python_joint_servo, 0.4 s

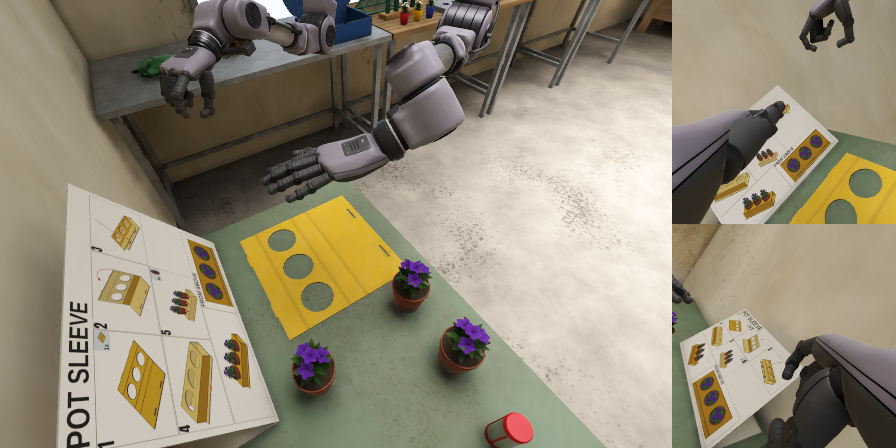R joints 25 -3 93 9 -52 -11, 686 -222 1127, 49 9 -87, 85 14 50, 28, tips 16 17 108, 24 76 110, 5 43 74, -11 40 66, -27 37 60. L joints 44 -4 58 44 -65 -57, 710 81 1062, 23 -30 -93, -55 74 -38, 28, tips 55 -104 74, 30 -142 99, 5 -153 102, -20 -145 97, -44 -120 88. Torso joints 614. Base. Camera 1053 299 1445, -57 -33 -75, -45 89 -4
right.servo_j([0.428, -0.044, 1.630, 0.158, -0.903, -0.191])
right.gripper.move(0.028)
right.move_thumb(0.016, 0.017, 0.108)
right.move_index(0.024, 0.076, 0.110)
right.move_middle(0.005, 0.043, 0.074)
right.move_ring(-0.011, 0.040, 0.066)
right.move_little(-0.027, 0.037, 0.060)
left.servo_j([0.770, -0.074, 1.016, 0.768, -1.139, -0.988])
left.gripper.move(0.028)
left.move_thumb(0.055, -0.104, 0.074)
left.move_index(0.030, -0.142, 0.099)
left.move_middle(0.005, -0.153, 0.102)
left.move_ring(-0.020, -0.145, 0.097)
left.move_little(-0.044, -0.120, 0.088)
torso.move(0.614)
base.move(0.000, 0.000, 0.000)

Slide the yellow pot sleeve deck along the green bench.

right.servo_j([0.428, -0.044, 1.627, 0.158, -0.900, -0.191])
right.gripper.move(0.029)
right.move_thumb(0.015, 0.017, 0.109)
right.move_index(0.024, 0.077, 0.110)
right.move_middle(0.005, 0.043, 0.073)
right.move_ring(-0.011, 0.040, 0.065)
right.move_little(-0.027, 0.038, 0.060)
left.servo_j([0.771, -0.074, 1.013, 0.769, -1.136, -0.990])
left.gripper.move(0.029)
left.move_index(0.030, -0.142, 0.098)
left.move_ring(-0.020, -0.144, 0.097)
left.move_little(-0.045, -0.122, 0.085)
torso.move(0.570)
